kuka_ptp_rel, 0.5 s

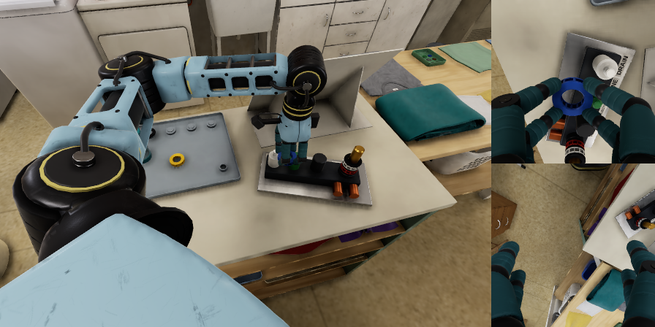R joints 138 7 -139 35 -33 110 108, 541 -178 488, 0 0 -100, 0 100 0, 112, tips 19 -66 131, 19 66 131, -19 66 131, -19 -66 131. L joints 68 61 -68 113 -99 96 99, 440 256 150, 0 0 -100, 64 77 0, 22, tips 19 18 131, 19 -20 130, -19 -19 131, -19 18 130. Torso joints 784. Base. Head 46 52. Camera 106 56 597, 42 44 -79, 72 -69 0

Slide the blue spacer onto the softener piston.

R: PTP_REL {A1 0.26, A2 0.14, A3 0.03, A4 0.41, A5 0.03, A6 -0.10, A7 0.15}
L: PTP_REL {A1 9.87, A2 -26.44, A3 -1.76, A4 -32.51, A5 -3.16, A6 3.91, A7 -10.39}
L: GRIP(7.2)
